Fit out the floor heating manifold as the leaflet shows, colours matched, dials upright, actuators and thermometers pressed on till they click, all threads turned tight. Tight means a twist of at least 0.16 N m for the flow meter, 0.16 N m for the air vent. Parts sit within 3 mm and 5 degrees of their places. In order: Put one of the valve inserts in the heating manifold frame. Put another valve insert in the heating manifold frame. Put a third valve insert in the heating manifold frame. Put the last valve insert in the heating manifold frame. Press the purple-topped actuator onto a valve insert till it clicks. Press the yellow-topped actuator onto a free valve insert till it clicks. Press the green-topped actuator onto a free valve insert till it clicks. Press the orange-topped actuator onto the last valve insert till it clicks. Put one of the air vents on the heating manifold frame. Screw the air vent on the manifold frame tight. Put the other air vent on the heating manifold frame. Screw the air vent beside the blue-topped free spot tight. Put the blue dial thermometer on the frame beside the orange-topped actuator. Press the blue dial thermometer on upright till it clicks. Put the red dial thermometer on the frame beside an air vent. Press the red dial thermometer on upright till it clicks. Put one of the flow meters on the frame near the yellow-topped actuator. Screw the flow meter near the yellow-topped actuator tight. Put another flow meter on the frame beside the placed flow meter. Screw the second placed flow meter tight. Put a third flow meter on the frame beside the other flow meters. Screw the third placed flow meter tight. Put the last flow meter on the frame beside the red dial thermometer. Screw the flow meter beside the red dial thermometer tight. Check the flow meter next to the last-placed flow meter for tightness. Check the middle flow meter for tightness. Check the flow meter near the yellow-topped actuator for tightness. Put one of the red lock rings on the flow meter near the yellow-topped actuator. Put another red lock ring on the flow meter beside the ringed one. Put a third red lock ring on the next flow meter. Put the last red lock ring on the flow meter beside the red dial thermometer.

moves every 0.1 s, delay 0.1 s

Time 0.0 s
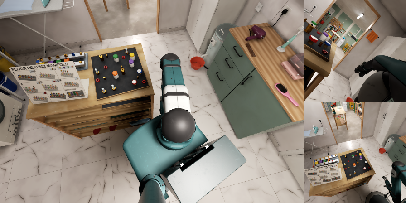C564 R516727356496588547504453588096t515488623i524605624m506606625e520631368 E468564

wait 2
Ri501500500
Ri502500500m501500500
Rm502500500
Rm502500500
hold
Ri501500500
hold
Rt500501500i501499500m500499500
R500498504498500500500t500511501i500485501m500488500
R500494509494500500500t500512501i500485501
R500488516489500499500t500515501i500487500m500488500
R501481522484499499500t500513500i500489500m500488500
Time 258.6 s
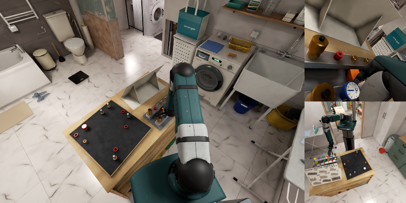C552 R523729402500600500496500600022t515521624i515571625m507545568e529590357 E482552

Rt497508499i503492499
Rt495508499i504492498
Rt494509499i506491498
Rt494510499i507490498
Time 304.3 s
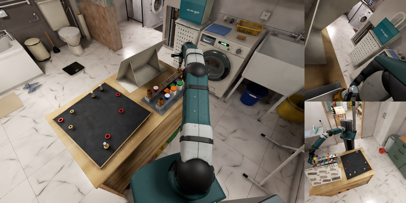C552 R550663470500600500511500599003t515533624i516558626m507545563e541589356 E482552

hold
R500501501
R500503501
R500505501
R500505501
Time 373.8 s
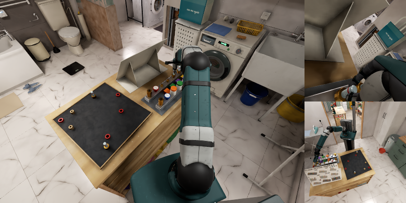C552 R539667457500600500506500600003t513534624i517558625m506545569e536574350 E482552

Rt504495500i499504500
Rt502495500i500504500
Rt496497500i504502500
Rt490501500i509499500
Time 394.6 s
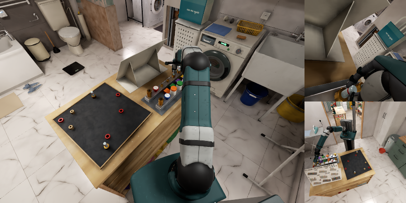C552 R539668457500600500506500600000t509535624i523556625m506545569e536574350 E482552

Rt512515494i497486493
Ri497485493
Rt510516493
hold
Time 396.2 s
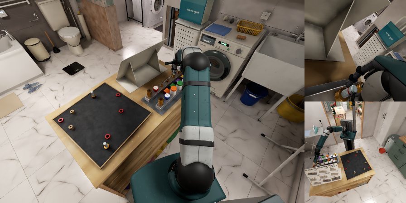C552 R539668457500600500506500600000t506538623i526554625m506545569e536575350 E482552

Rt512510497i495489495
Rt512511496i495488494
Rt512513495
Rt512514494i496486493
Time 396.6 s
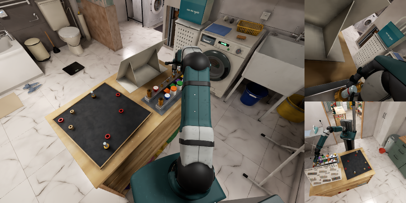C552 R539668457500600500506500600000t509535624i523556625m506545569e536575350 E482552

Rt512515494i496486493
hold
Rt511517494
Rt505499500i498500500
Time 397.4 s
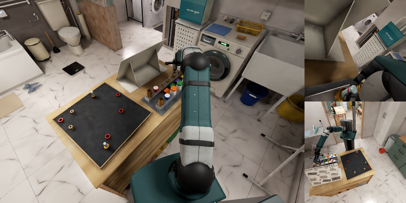C552 R539668457500600500506500600008t517530624i515562625m506545569e536575350 E482552

Rt489502500i510498500
Rt488505500i512495500
Rt492507500i508494500
Rt501510499i501491498
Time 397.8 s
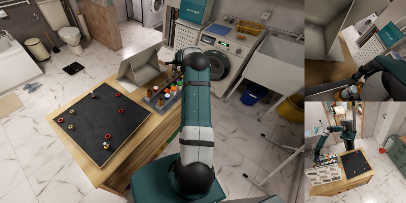C552 R539668457500600500506500600005t506532624i527559625m506545569e536575350 E482552

Rt509514498i495486496
Rt512515496i493484494
Rt512509498i494489496
Rt512510497i494489495
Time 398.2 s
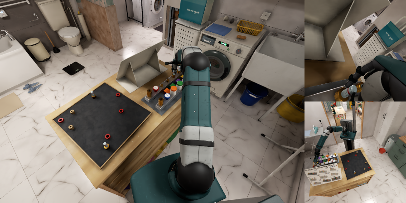C552 R539668457500600500506500600000t507538623i526554625m506545569e536575350 E482552

hold
Rt513512496
Rt513513495i496487494
Rt513514494i496486493
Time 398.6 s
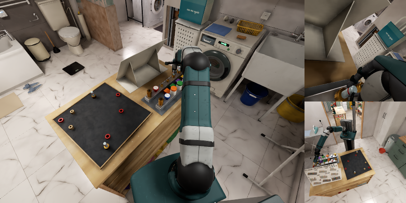C552 R539668457500600500506500600000t509536624i523556625m506545569e536575350 E482552

Rt512515494
Rt510517493
R501500499
Rt503498500i498501500
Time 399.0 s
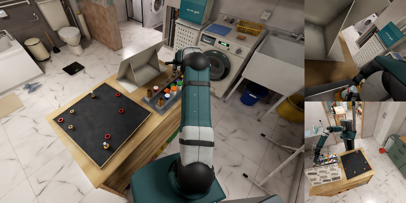C552 R539668457500600500506500600003t515534624i518558625m506545569e536575350 E482552

Rt502495500i497504500
Rt501495500i498504500
Rt496496500i502503500
Rt491500500i509500500
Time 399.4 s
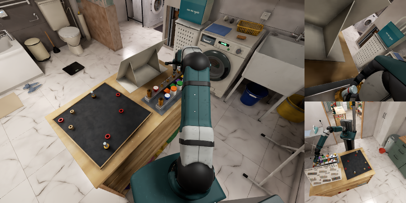C552 R539668457500600500506500600009t516529624i516562625m506545569e536575350 E482552

R500500500t487504500i511496500
Rt489506500i510494500
Rt497508500i504492499
Rt506512498i497488496
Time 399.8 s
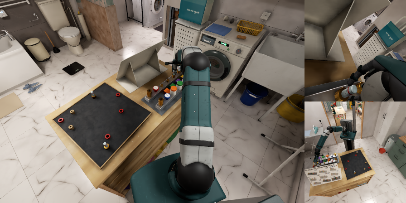C552 R539668457500600500506500600004t504533624i528559626m506545569e536575350 E482552

Rt512516497i493484494
Rt513510498i494488495
hold
Rt512510497i495488495
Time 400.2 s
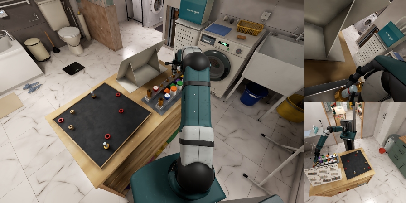C552 R539668457500600500506500600000t508537624i526554625m506545569e536575350 E482552

Rt512511496i494488494
Rt512512495i494487494
Rt512513494
Rt512515494
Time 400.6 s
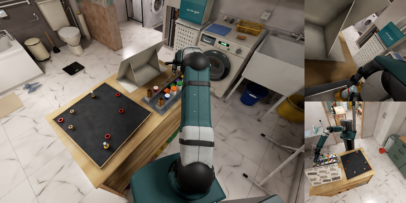C552 R539668457500600500506500600001t510535624i521557625m506545569e536575350 E482552

Rt511517493i499484493
hold
Rt505499500i497501500
Rt505496500i498504500
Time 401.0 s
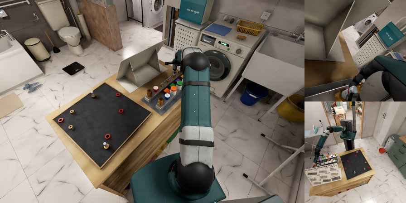C552 R539668457500600500506500600003t512534623i517558625m506545569e536575350 E482552

Rt505495500i498505500
Rt500496500i501503500
Rt493499500i506501500
Rt488503500i511497500
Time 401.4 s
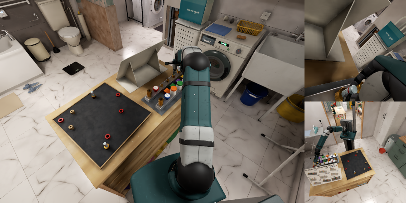C552 R539668457500600500506500600010t515529624i517563625m506545569e536575350 E482552

Rt487506500i511495500
Rt494507500i507493499
Rt502510499i499490498
Rt510514497i494485495
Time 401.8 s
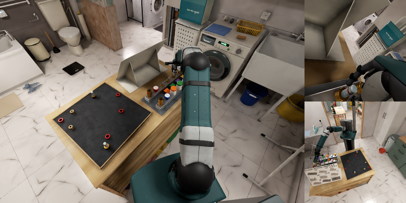C552 R539668457500600500506500600000t505536624i528556625m506545569e536575350 E482552

Rt512515496i493484494
Rt513509498i495489495
Ri495489495
Rt512510496i494488494
Rt513511496
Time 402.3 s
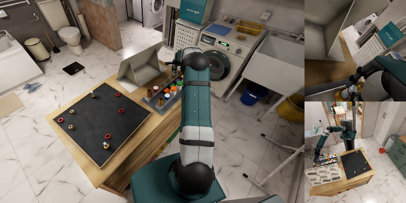C552 R539668457500600500506500600000t507537623i524555625m506545569e536575350 E482552

Rt513513495
Rt514514495i497486494
hold
Rt514515494
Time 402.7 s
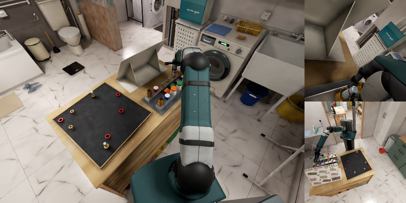C552 R538668457500600500506500600000t507536623i520556625m506545569e536575350 E482552

hold
Rt511496501i496504500
Rt511493501i495507500
Rt507494501i496507500
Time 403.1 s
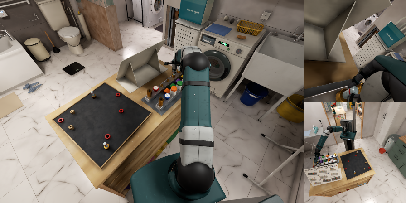C552 R539668457500600500506500600007t517531624i516561625m506545569e536575350 E482552

Rt497497500i503503500
Rt490501500i509499500
R500500500t487505500i512495500
Rt491506500i509494500
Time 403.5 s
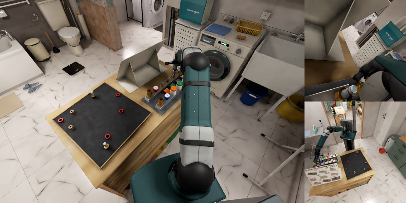C552 R539668457500600500506500600008t508530624i524561625m506545569e536575350 E482552

Rt498509499i502491498
Rt507513498i495487496
Rt512515496i493484494
Rt513509498i494488496
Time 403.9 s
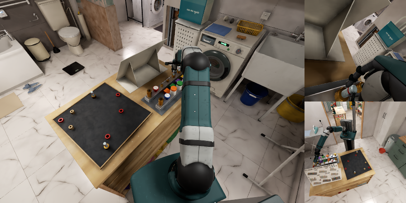C552 R539668457500600500506500600000t506538623i526554625m506545569e536575350 E482552

Rt513509498
Rt513510497i495488495
Rt513512496
Rt513513495i496487493
hold
Rt514514494i496486493
Rt514515494
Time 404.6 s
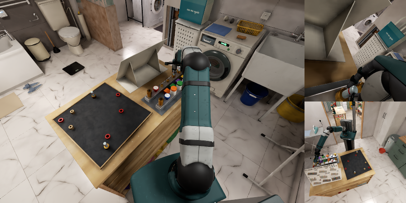C552 R539668457500600500506500600000t507536623i522555625m506545569e536575350 E482552

hold
Rt510513496i498487495
Rt510505499i497496498
Rt511495501i497505500
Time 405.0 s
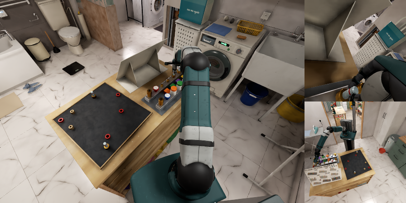C552 R538668457500600500506500600001t506535623i518556625m506545569e536575350 E482552

Rt510494500i498507500
Rt504495500
hold
Ri500501500
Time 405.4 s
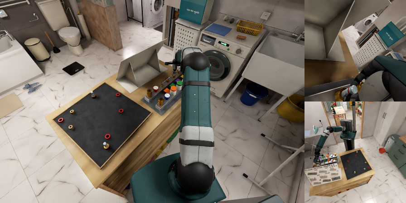C552 R539668457500600500506500600010t517528623i515563625m506545569e536575350 E482552

Ri501500500
Rt500501500i500501500m500500501
Rt498501501i499501501m500500502
hold
Rt499499501i500502501m500499504
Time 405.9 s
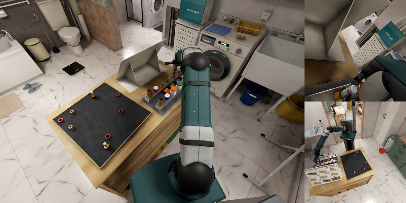C552 R539668457500600500506500600011t516529624i515565626m507545571e536575350 E482552

R500501500i500502500
Rt500499500
hold
hold
hold
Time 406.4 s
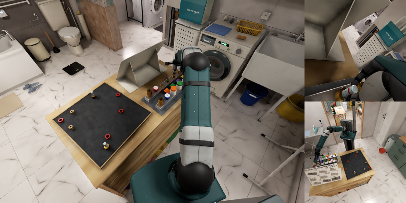C552 R539669457500600500506500600012t515528624i515566626m507544574e536575350 E482552

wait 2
R500501500
hold
R500501500
hold
R500501500
hold
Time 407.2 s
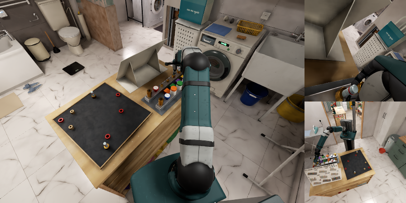C552 R539669457500600500506500600012t515528624i515566626m507544574e536575351 E482552

hold
R500500500
R500501500
hold
R500501500
hold
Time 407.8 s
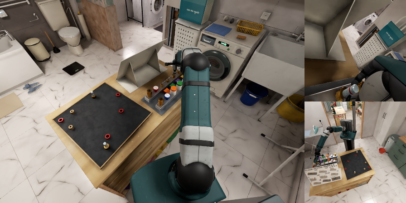C552 R539670457500600500506500600012t515528624i515566626m507544574e536575351 E482552

hold
R500499500
R500498500
hold
R500498500
R500498500
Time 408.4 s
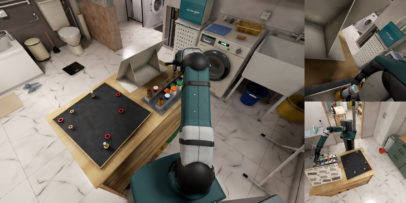C552 R539669457500600500506500600012t515528624i515566626m507544574e536575351 E482552

R500497500
hold
hold
hold
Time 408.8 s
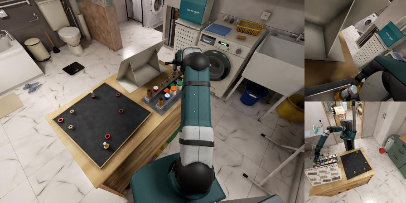C552 R539668457500600500506500600012t515528624i515566626m507544574e536575350 E482552

Rt500505500i500494500
hold
Rt500505500i501494500
Rt500504500i501494500
Rt499500500i500498500
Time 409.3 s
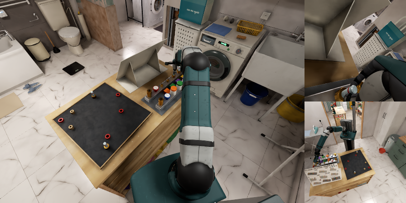C552 R539668457500600500506500600005t515532625i516561626m507544574e536575350 E482552

Rt500505498i501493497m500500499
Rt501511496i502488495m500500497
Rt502515495i503484494
Rm500500497
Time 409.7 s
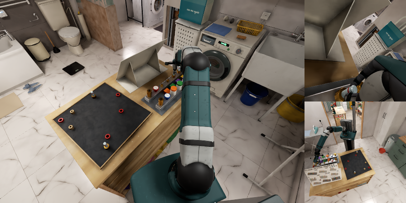C552 R539668457500600500506500600003t515533624i516559625m507544572e536575350 E482552

Rm500500497
Rm500500497
Rm500500497
Rm500500497
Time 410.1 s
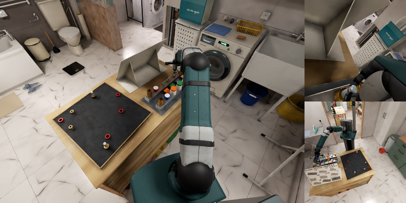C552 R539668457500600500506500600003t515533624i516559625m507544568e536575350 E482552

hold
Rm500500497
hold
Rm500500497
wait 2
Rt501507498i501492498
Rt501500500i500499500m500500501
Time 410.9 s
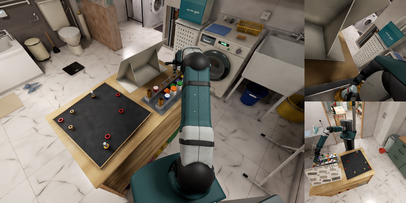C552 R539668457500600500506500600005t516532624i516560626m507544564e536575350 E482552

Rt500498500i500502500
Rt500496500i500504500
Rt500492500i500509499m500500502
Rt500492500i499509499m500499505
Rt500495500i499506500m500500504
Rm499500506
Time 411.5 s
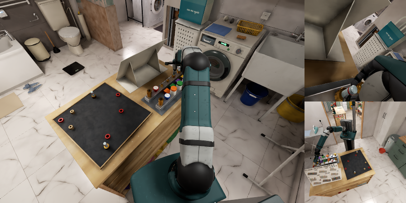C552 R539668457500600500506500600016t515525624i516569625m507544567e536575350 E482552

R501492500m499500505
R501478500m500500505
R500463499m500500502
R500451499m500500502
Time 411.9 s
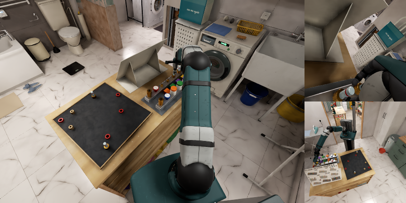C552 R539663457500600500506500600018t515524624i515570626m506543573e536571348 E482552

R500444500m500500501
R500442500
R498443499
R495443498500499500500
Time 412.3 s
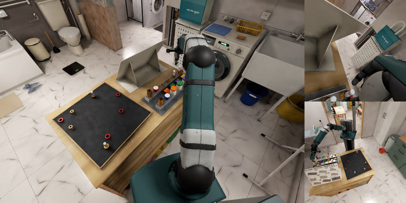C552 R539640457500600500506500600017t515524624i515570626m506543574e536563342 E482552

R485448496500498500500
R471457492500495500500
R457470488499493500500
R449482485499492500500
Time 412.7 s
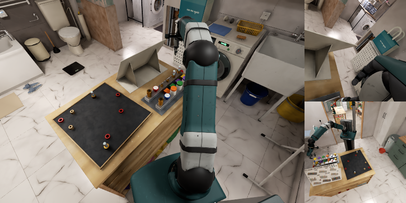C552 R528619454500600500500500600017t515524624i515570626m506543574e532556337 E482552

R445492483500491500500
R444497483500491500500
R443499483500491500500
R443501484500491500500
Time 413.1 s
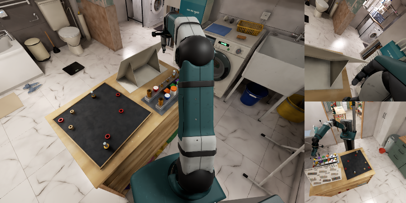C552 R509617448500600500489500599017t515524624i515570626m506543574e525551332 E482552

R443502484500491500500
R443503483499491500500
R442501483500490500500
R442501483500490500500
